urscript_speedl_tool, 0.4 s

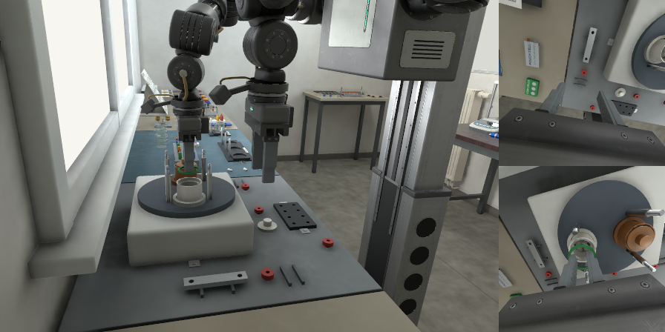R -129 265 750, 0 100 0, -24 0 97, 19. L 32 206 579, 0 100 0, -24 0 97, 60. Base. Camera 454, 1 33 94, 100 -4 0

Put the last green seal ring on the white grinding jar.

speedl(in_tool([0.000, -0.001, 0.011, 0.00, 0.00, 0.00]), a=5) # right
rq_move(205) # right
speedl(in_tool([0.000, 0.000, 0.000, 0.00, 0.00, 0.00]), a=5) # left
rq_move(116) # left
set_base([0.000, 0.000, 0.000])
